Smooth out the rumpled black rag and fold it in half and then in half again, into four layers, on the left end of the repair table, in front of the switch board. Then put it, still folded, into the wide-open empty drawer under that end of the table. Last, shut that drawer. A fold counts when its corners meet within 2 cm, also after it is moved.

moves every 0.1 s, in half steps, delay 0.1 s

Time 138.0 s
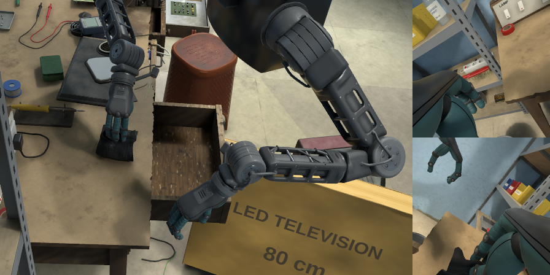C545 R478763505498594465494465406001t515531624i522547625m504547626r487547621e455714631 L525762437500600500591500542055t515488624i521418626m504418625r487418621e634724469

R501512538486504501500e581550566
R501516540484502501500e583538562
R504532548480502501500e593532567
R504546556478504502500e597522567
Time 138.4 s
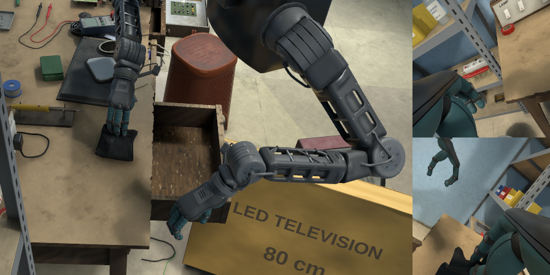C545 R478765513496590456493456411001t515531624i522547625m504547626r487547621e472725645 L525763437500600500591500542055t515488624i521418626m504418625r487418621e634724469

R506558552482504501500e578514552
R503560538488502501500e552508530
R501552520492500501500
R501542512494502500500
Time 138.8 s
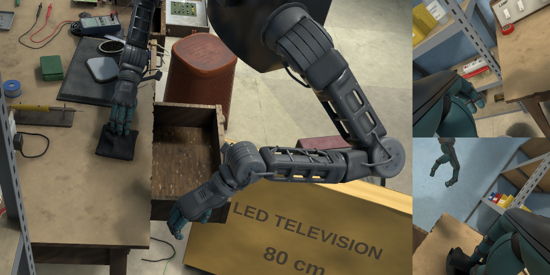C545 R478775522494584445492445417001t515531624i522547625m504548626r487547621e488728656 L526763437500600500591500542055t515488624i521418626m504418625r487418621e634724469

R503528508
hold
R498502500
hold
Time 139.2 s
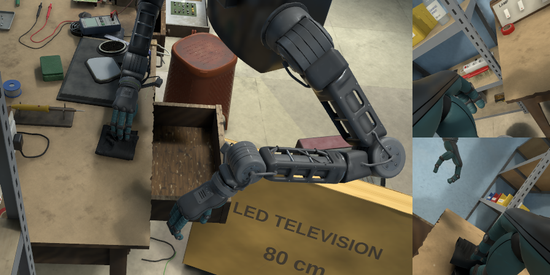C545 R479781524494582443491443418001t515531624i522547625m504548626r487547621e491730656 L526763437500600500591500542055t515488624i521418626m504418625r487418621e634724469

hold
hold
R500500506
R497500512
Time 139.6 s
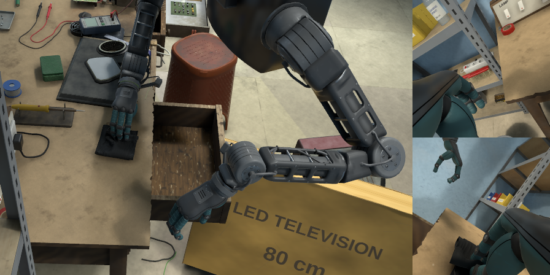C545 R478781524494582443491443418001t515531624i522547625m504548626r487547621e491730656 L525763437500600500591500542055t515488624i521418626m504418625r487418621e634724469

hold
hold
hold
hold
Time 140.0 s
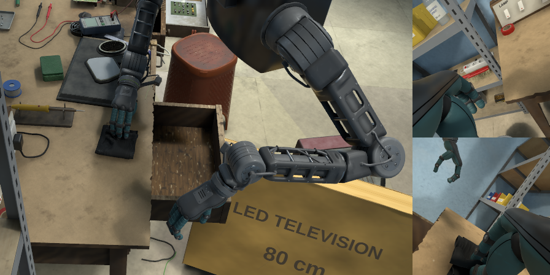C545 R478781525494582443491443418001t515531624i522547625m504548626r487547621e491729658 L525763437500600500591500542055t515488624i521418626m504418625r487418621e634724469

hold
hold
Rt501512496i498497498m500500498r500505501
R500498500t500502499i500511501m500511500r499514501
Rt500495500i500519501m500515500r500517501
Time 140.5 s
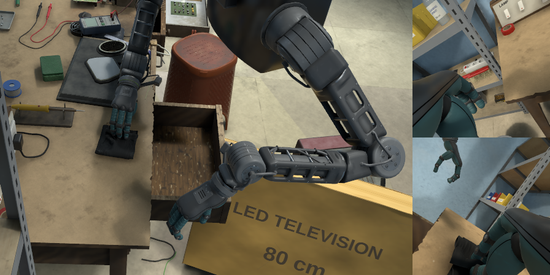C545 R478781525494582443491443418001t515532624i522548625m504549626r487550622e491729657 L525763437500600500591500542055t515488624i521418626m504418625r487418621e634724469

Rt500492501i499518501m500519501r500517500
Ri499514500m500513500r501508499
Ri499505499m500506499r501505499
Rt500499500i500502500
